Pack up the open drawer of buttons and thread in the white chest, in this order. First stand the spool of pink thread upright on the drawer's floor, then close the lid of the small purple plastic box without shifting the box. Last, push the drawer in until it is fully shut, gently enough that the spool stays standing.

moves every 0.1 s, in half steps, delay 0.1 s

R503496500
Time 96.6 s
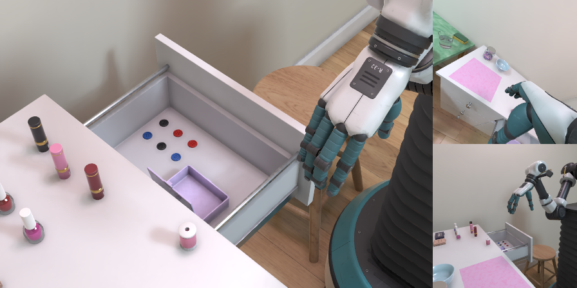C550 R542661374500600500432500427096t515488623i521606624m504606625r487607622l472604602e581677432

hold
R500498500500500503500
R493498498499500506500
R486500499502500509500
R477500498503500513500
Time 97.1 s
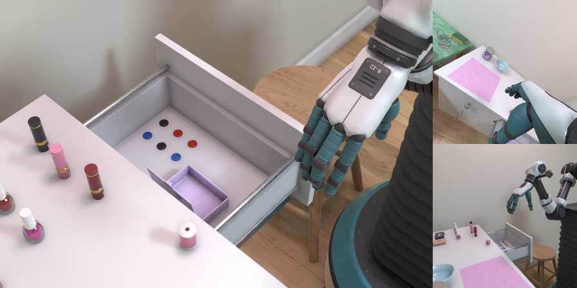C550 R540661373498600500432498427096t515488623i521606624m504606625r487607622l472604602e581677432

R472500497503500516500
R466500499504500520500
R459500500506500523500
R453500502507500528500
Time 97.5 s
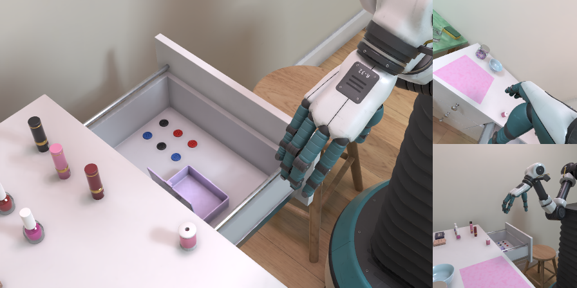C550 R533662373486599503432492427096t515488623i521606624m504606625r487607622l472604602e581677433

R447498502510500531500
R443498505512500534500
R438494506516498539500
R434490510518498542500
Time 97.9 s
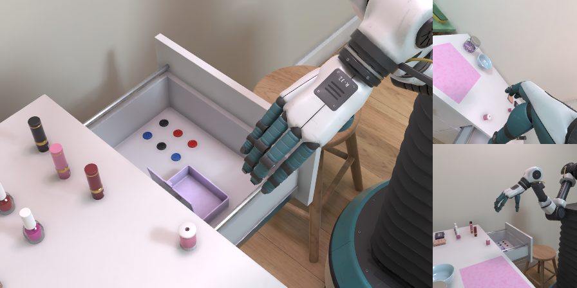C550 R520662374464593510435483426096t515488623i521606624m504606625r487607622l472604602e581678434

R432486514521498545500
R431482517526498548500
R433478519529498551500
R435472519534498555500
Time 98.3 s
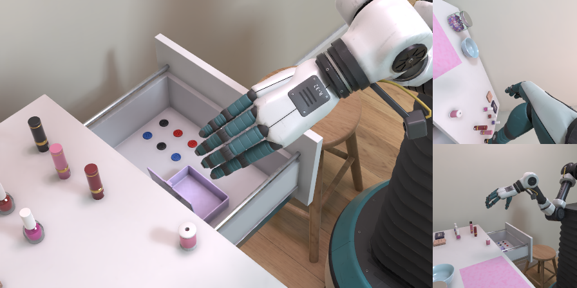C550 R502658378433570525444476421096t515488623i521606624m504606625r487607622l472604602e580680437

R438466519540500555500
R443460518544500557500
R449456516549498561500
R459452513554498560500
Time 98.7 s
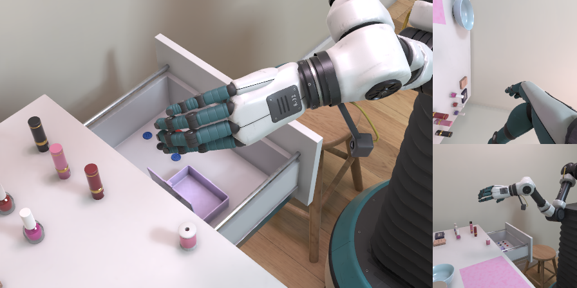C550 R490650382415535539452480414096t515488623i521606624m504606625r487607622l472604602e580681438

R469448507558500561500
R480446498559500563500
R491450489565500564500
R503452482567500564500
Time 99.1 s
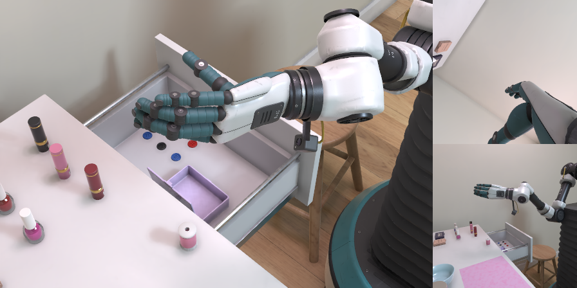C550 R484638383412478542458498409096t515488623i521606624m504606625r487607622l472604602e580683441

R514458470570500567500
R525468461570498567500
R535482451571498566500
R544492443574498569500
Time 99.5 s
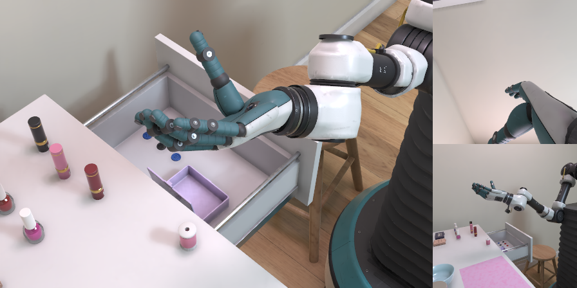C550 R489629374440421511452525416096t515488623i521606624m504606625r487607622l472604602e580686446

R552498440571500571500
R556498439574502579500
R556492439575508589500
R554490440575512596500
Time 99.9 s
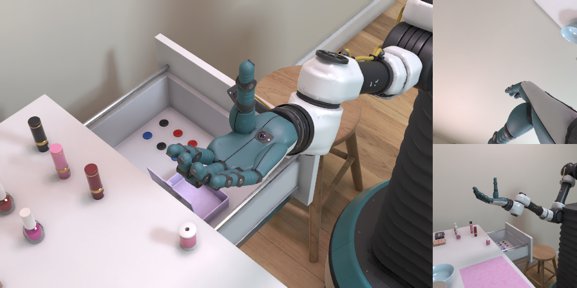C550 R501628359490407464432533434096t515488623i521606624m504606625r487607622l472604602e578686448

R550500444574512600500
R542520447575512602500
R530540455572512598500
R519554466571510597500
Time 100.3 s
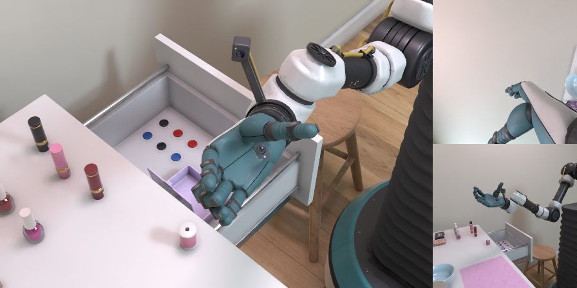C550 R510632348535442426413510451096t515488623i521606624m504606625r487607622l472604602e573684447

R508566478570506593500
R495572494568502587500
R484574505566500581500
R475574520563498575500
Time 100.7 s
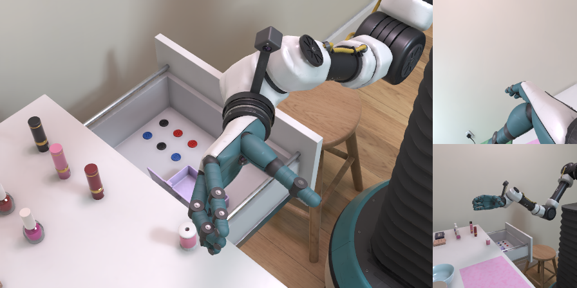C550 R511650344547512413416478451096t515488623i521606624m504606625r487607622l472604602e567681446

R470568530561496566500
R464564542559494560500
R462556549557492554500
R462548554555492548500
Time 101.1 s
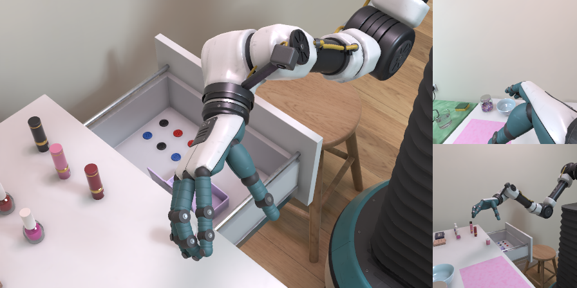C550 R502668353529570435433466434096t515488623i521606624m504606625r487607622l472604602e561677446

R463538559553492542500
R465530559549492535500
R470524558544492529500
R473516556537492524500
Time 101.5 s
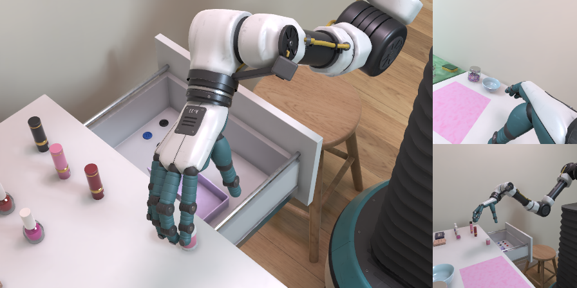C550 R494676365513592462444475421096t515488623i521606624m504606625r487607622l472604602e558675445

R478512552535494521500
R481508546530494517500
R486504537526494513500
R490502532520496509500
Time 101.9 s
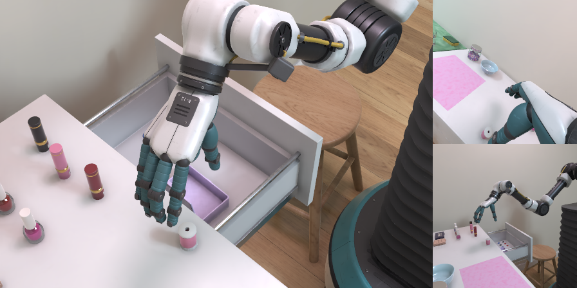C550 R489679376501599484451487414096t515488623i521606624m504606625r487607622l472604602e556673445

R493498523515498506500
R497498515509498505500
R501496507
hold
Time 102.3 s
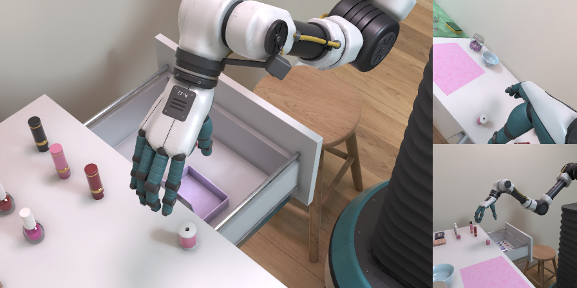C550 R487680381497600494453493412096t515488623i521606624m504606625r487607622l472604602e554672445

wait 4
R504494499
hold
R504494499
hold
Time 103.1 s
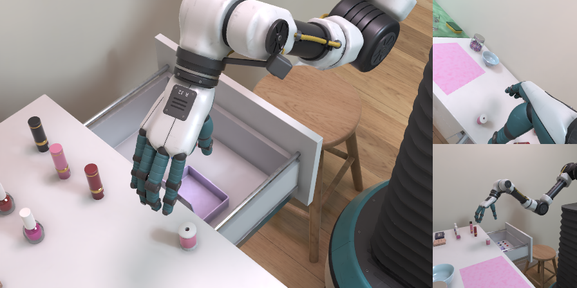C550 R487680381497600494453493412096t515488623i521606624m504606625r487607622l472604602e555672445

hold
R502514499t500503501i500497501m500496500r500497500l500498501
R502534496t500512501i500488501m500488500r500488500l500491505
R502552496m500488500r500488500l500492504
R501560494t500512500i500489500m500488500r500489500l501493504
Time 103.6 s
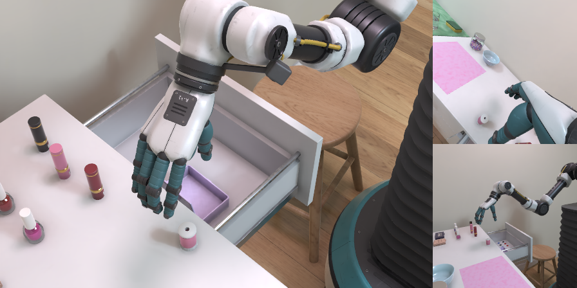C550 R487683380497600494453493412093t515493624i521600626m504601625r488601622l472601604e556673446

R501566494t500511500i500489500m500488500r500488500l501489503
R501566494t500513500i500488500m500488500r500488500l500489502
R501562494t500513500i500489500m500488500r500488500l500486501
R501564494t500500499i500498500m500497500r500494500l500495500
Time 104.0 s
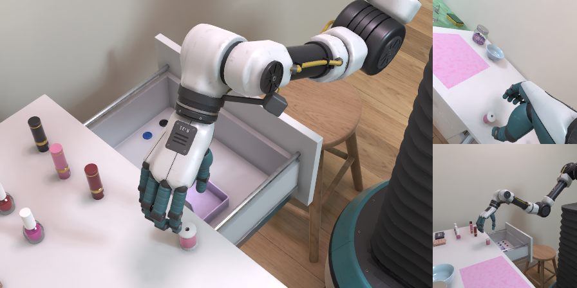C550 R486698379497600494453493412056t515511624i521582626m504583625r488583622l473584609e559677448

R499556496t500509499i500495499m500497499r500494500l500496500
R500546497t500503500i500495500m500496500l500498500
R503538500t500504500
R503530500t500507500i500496500m500498500
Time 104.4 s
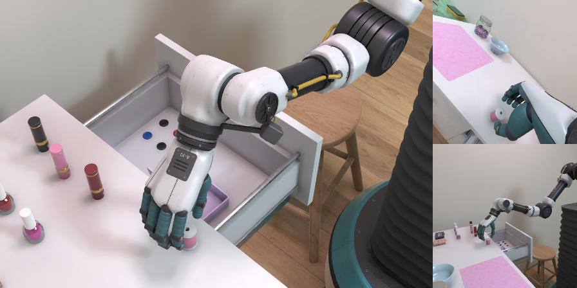C550 R486709378497600494453493412044t515518624i521577625m504578625r488576622l473579609e560678449

R503514500t502523496i500489498m500495499
Rt500504500i500497500m500498500
Rt499492501i500504500m500500501
Rt499487502
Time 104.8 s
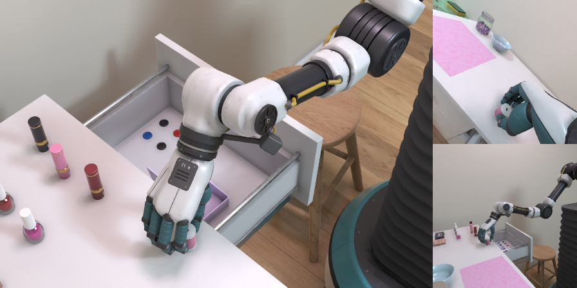C550 R486713378497600494453493412027t516529623i521569625m504573625r488576622l473578609e561679449

Ri500504500m500501500
Rt500505500i500496500m500494499r500495500l500495500
R503498500t500506500i500496501m500494500
R503500500i500496500m500495500r500495500l500495500
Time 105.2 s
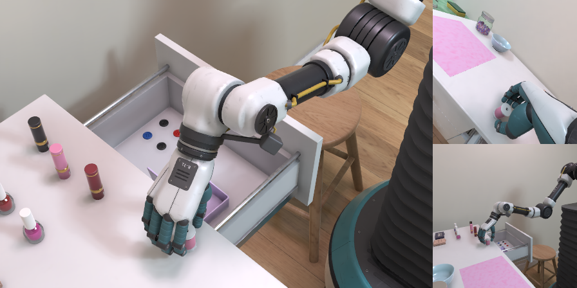C550 R486713378497600494453493412034t515523624i521572625m504571625r488573622l473575609e561679449

Rt500504500i500495500m500495500r500495500l500495500
Rt500504500i500494500m500495500r500495500l500495500
Rt500504500m500495500r500495500l500495500
Rt500504500i500495500m500495500r500495500l500495500
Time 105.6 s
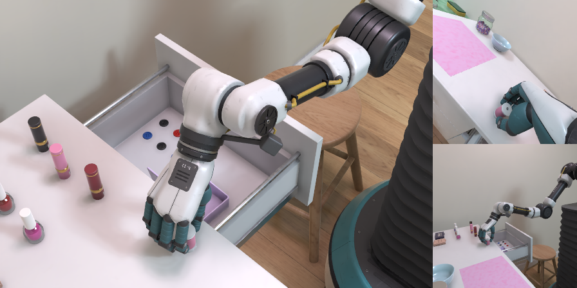C550 R486714378497600494453493412022t515528624i521566626m504564625r488566622l472569609e561679449

Rt500504500i500494500m500495500r500495500l500495500
Rt500504500i500494500m500495500r500495500l500495500
Rt500504500i500494500m500495500r500495500l500495500
R502494499t499500500i500494500m500494500r500494500l500495500
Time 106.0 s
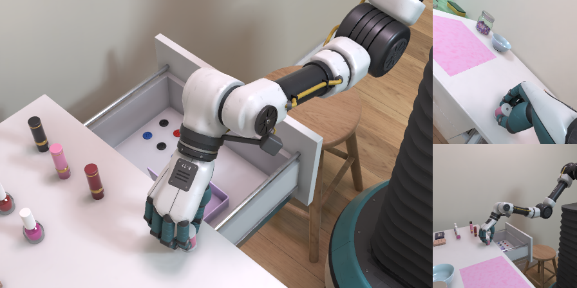C550 R486714378497600494453493412013t515532625i521560626m504559626r488561622l472563609e561679449

R503480500t500504499i500498499m500499499r500494500l500493500
R503462500t501510497i500497498l500495500
R503448500t501515496i500496498m500500499
R503448500t501512496m500497499
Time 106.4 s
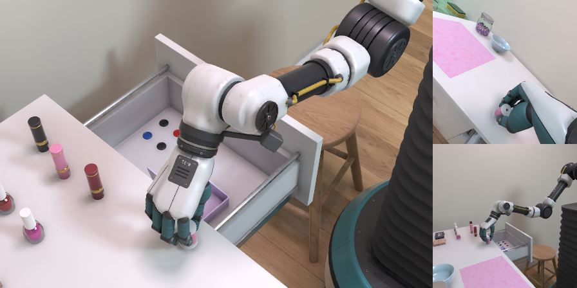C550 R486709378497600494453493412010t515533624i521558626m504558625r488554622l472555609e560678449

R503464500t501507498i499495498
Rt501506498
hold
Rt500507498m500498499
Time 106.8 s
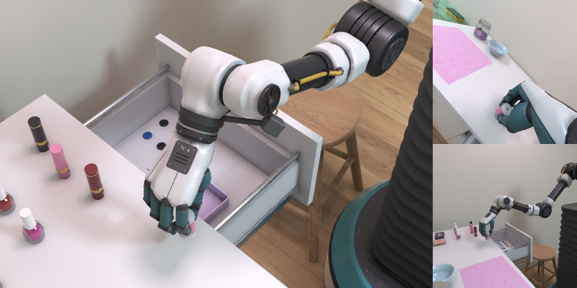C550 R486704378497600494453493412010t516533624i521559625m504558626r488553622l472555609e560677448

R500496503
R497496518501504502500
R493496539501508502500
R487500567501514502500
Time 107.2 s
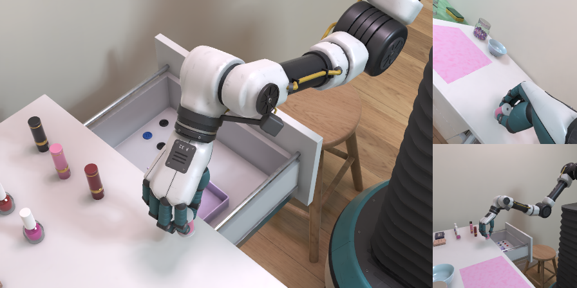C550 R485704380496600494452493413010t515533624i521558625m504558625r488553622l472555609e559678449

R481502588501518502500
R478510600504520502500
R477516601504520502500
R474526598503518503500
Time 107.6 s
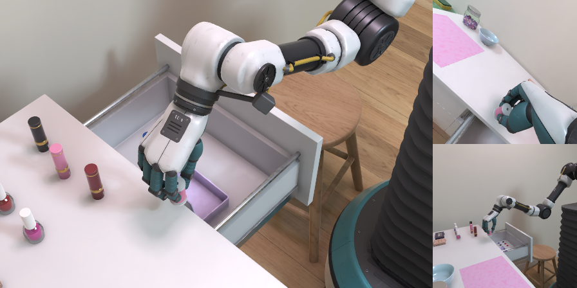C550 R481706399494600496441494420010t515533624i521558625m504558625r488553622l472555609e558684466

R475536595503518503500
R475546590503518503500
R475554587503518503500
R476560581503518503500
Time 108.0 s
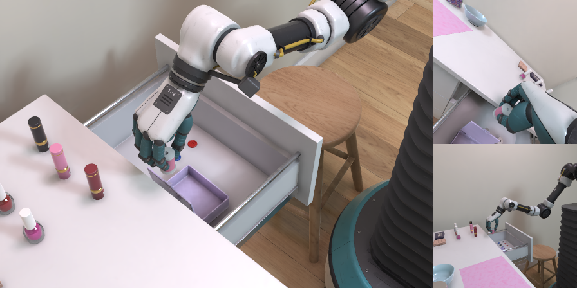C550 R476713416493600499432494427010t515533624i521558625m504558625r488553622l472555609e558686480

R476566579503518503500
R475568577503516503500
R477568576503516503500
R478574572503516503500
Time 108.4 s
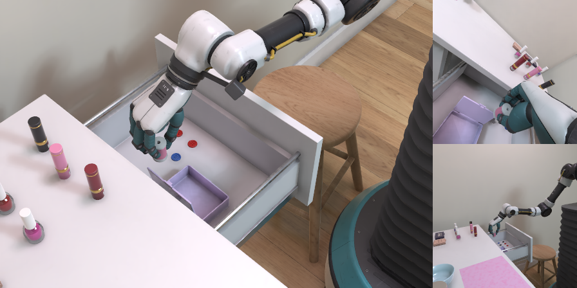C550 R469729435491600501423494437010t515533624i521558625m504558625r488553622l472555609e559686495

R484578559501514502500
R491584546501508502500
R497588531501506502500t500509497m501497498
R503584516t500508498
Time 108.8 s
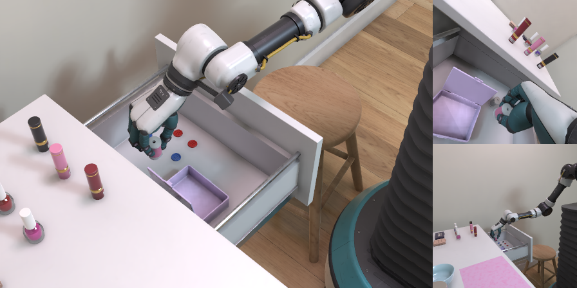C550 R466744446490599503418494443010t515533624i521558625m504558625r488553622l472555609e560686496

R505570506t500507498
R504550502t501508498
R503534500t501509498i500494499
R502524499i500494498
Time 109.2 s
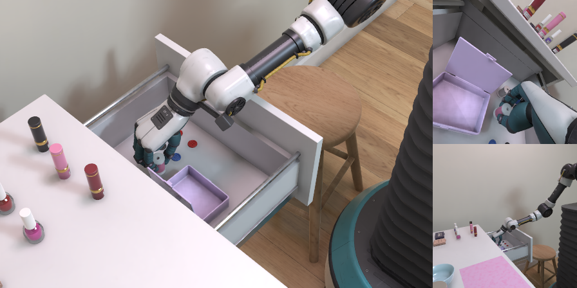C550 R466759448490599503417494444010t515534624i521558625m504558625r488553622l472555609e561687490

R503520500t500510497
R504510499
R503500500
hold
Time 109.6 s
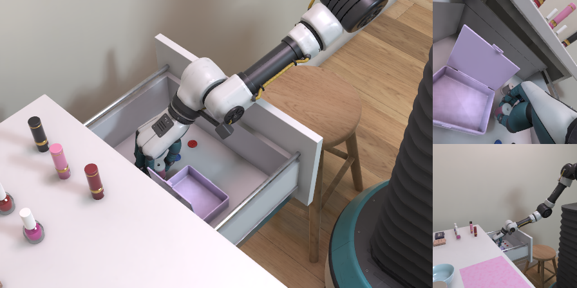C550 R466764448490599503417493444009t515534624i521558625m504558625r488553622l472555609e560687487

hold
Rt501505499i500497499m500498499
Rt500499500i500499500m500499500
Rt500498500i500502500m500502500r500502500l500502500
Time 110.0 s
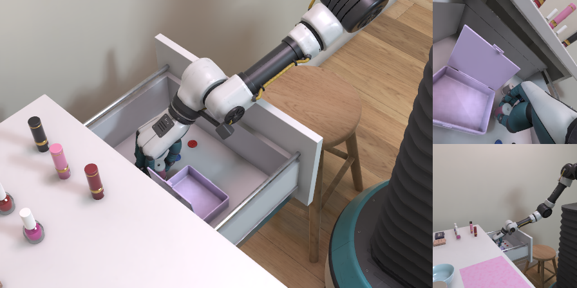C550 R466764448490599503417493444009t515534624i521559625m504559625r488553622l472555609e560687487

Rt500496500i500504500m500504500r500505500l500505500
Rt500490500i500511500m500510500r500517500l500515500
R502496499t500486500i500515500m500515500r500520500l500520500
hold
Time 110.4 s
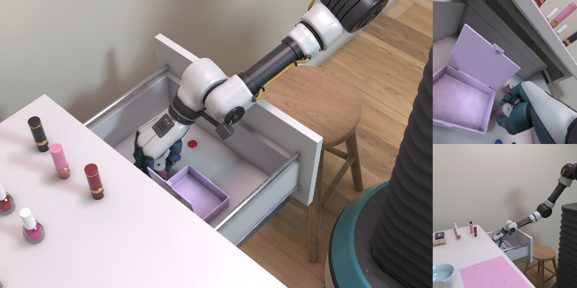C550 R466764448490599504417494444020t515529624i522564625m504564625r488561622l472561610e560687487

Rt500495500m500506500r500507500l500509500
hold
hold
hold
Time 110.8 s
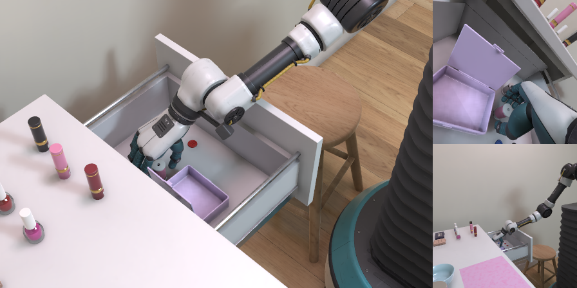C550 R466764448490599503417494444042t515518624i522576625m504575625r488576622l472578610e560687487

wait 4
R500496500
hold
hold
hold
R503478500
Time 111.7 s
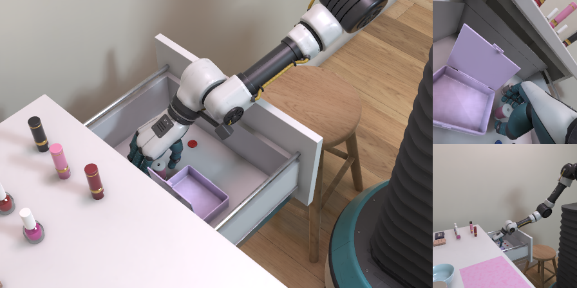C550 R466764448490599503417494444042t515518624i522576625m504575625r488576622l472578610e560687486

R503458500
R503432500
R504416499498496501500
R508402494495492504500
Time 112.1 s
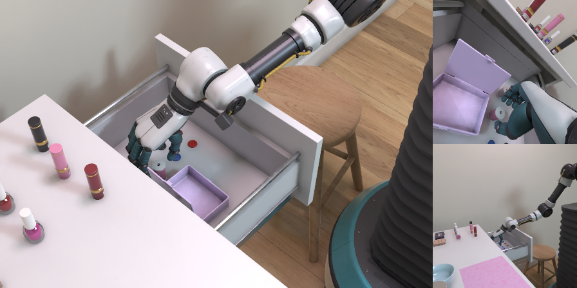C550 R466755448490599503417493444042t515518624i522576625m504575625r488576622l472578610e561687491

R514402486492486506500
R523414471489480509500
R530434458488474510500
R535466438485470510500
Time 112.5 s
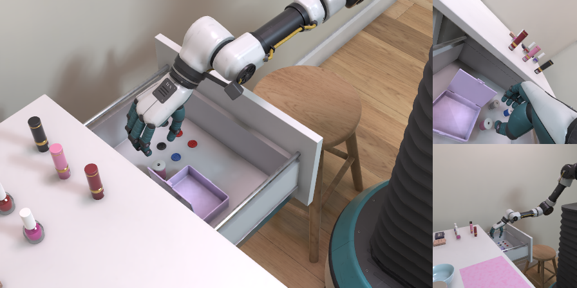C550 R469737444484599496425486436042t515518624i522576625m504575625r488576622l472578610e562686503

R535490423484470513500
R536506417484474513500
R532510422488476510500
R526508443489482506500
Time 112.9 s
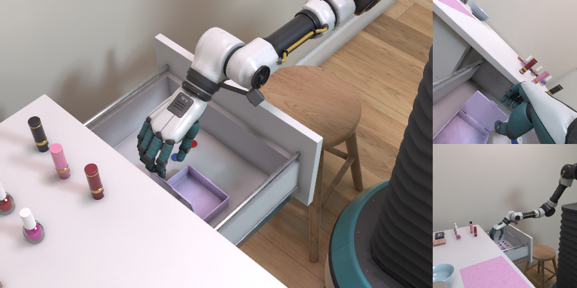C550 R476735428478596483441473424042t515518624i522576625m504575625r488576622l472578610e565688500

R517504461494488505500
R509502482497494503500
hold
hold
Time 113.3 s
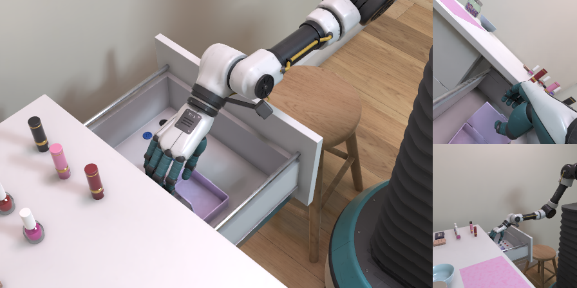C550 R478737421477595477448468421042t515518624i522576625m504575625r488576622l472578610e567690495

hold
R502506499t500507500i499494500m500494500r500493500l501496500
R500516497t500502500i499499500m500499500r500494500l501494500
R499522496498500501500t501507499i500497499m500498499r500495500l500493500
R498520494t500504500i500495500m500495500r500494500l500497500
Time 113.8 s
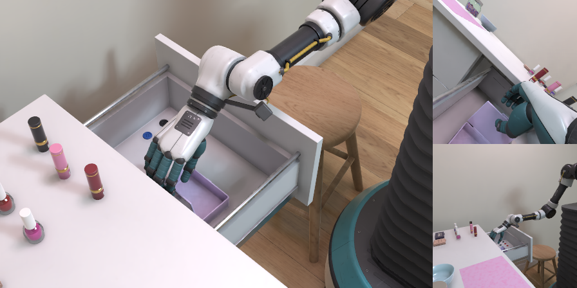C550 R478739421477595477448468421035t515522624i521572625m504572625r488571622l473575610e567690494

R497516497503500497500i500496500m500495500l500496500
R497510497508500494500t500503500i500497500m500496500l500496500
R497502497509500492500t500503500i500496500m500496500
R499498496510500490500t500503500
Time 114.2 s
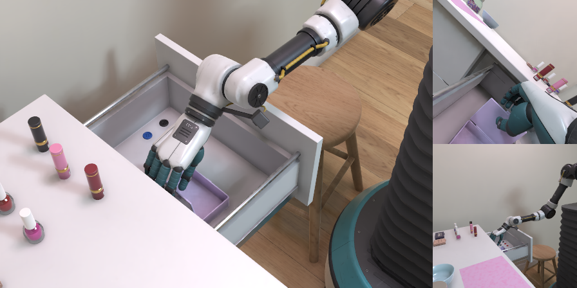C550 R477743420479595479447470420027t515526624i521569625m504568625r488565622l472569610e566690491

R500498497510500490500t500501500i500501500m499500500
R500498497511500491500t500506499i500498500m500499500
R502498499511500491500t500502500i500499500
R500496497510500490500t500505499i500496500m500498500
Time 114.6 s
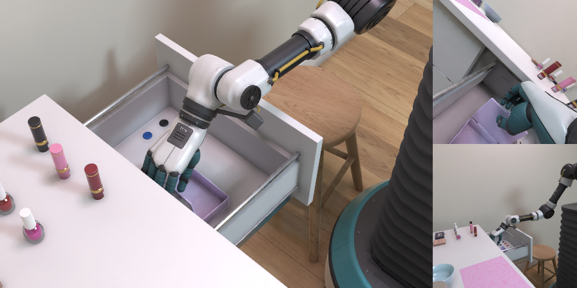C550 R477744419485598485446480419021t515530624i521566625m504565625r488565622l472567610e564689487

R500498497510500490500t500497500i500499500m500499500
R500498497508500494500m500501500
R502498499505500496500t500497501m500501500
hold
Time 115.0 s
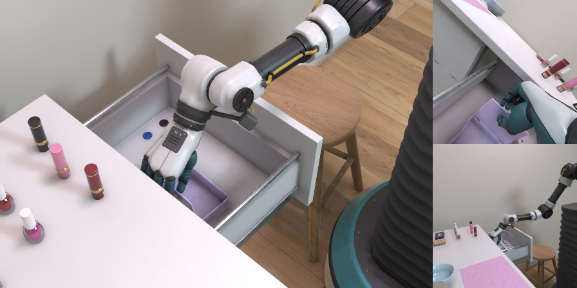C550 R477744419492599492444489418018t515530624i521564625m504564625r488565622l472567610e561688484

hold
hold
Rt500505500i500496500m500495500r500494500l500494499
hold
Rt500505500i500495500m500495500r500494500l500494500
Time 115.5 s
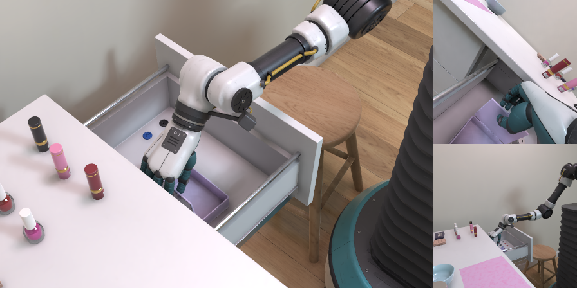C550 R477744419493599492444490418013t515533625i521561625m504561625r487560622l472563609e561688483

Rt500505500i500495500m500495500r500494500l500495500
Rt500505500i500495500m500495500r500494500l500495500
Rt500505500i500495500m500495500r500494499l500495500
Ri500495500m500495500l500495500
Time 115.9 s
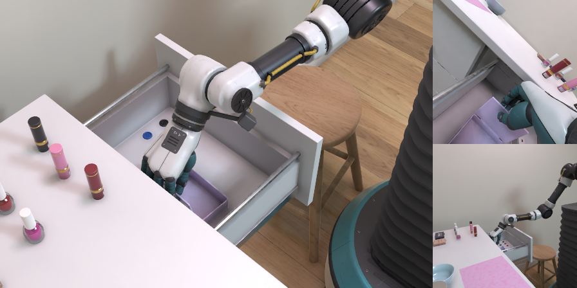C550 R477744419493599492444490418004t515537625i521556626m504556625r487554622l472557609e561688483

Rt500503499i500498499m500500499r500497500l500496500
Rt500509497i500496498m500500499
Rt501514495i499493497m500499499
Rt501514495i499492497m500497499r500497499
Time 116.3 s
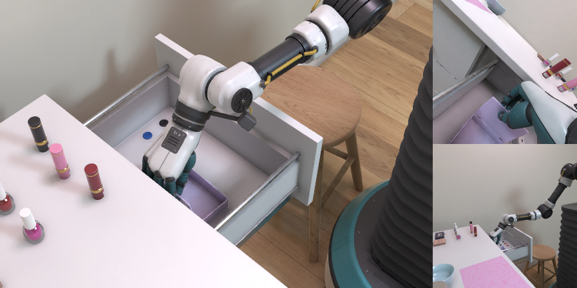C550 R477744419493599492444490418000t515539624i521556626m504554625r487551622l472552609e561688483

R503498500498500501500t501514495i499491497m500496499r501496498l501499500
R504500502497500503500i500490496
R507500505497500505500
R509500508494500508500r500498499l500499500
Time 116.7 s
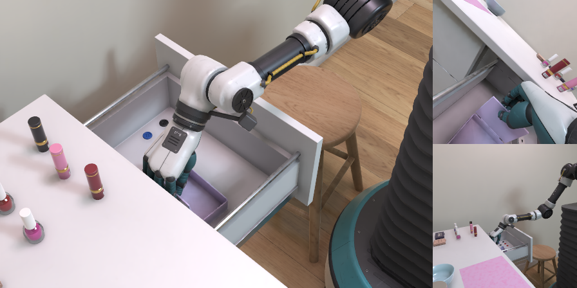C550 R477744419491599491445487418000t516540624i521555625m504553625r488550622l473552609e562688484

R510500510491500508500
R513500513489500509500
R517500515492500509500
R522502518494500508500
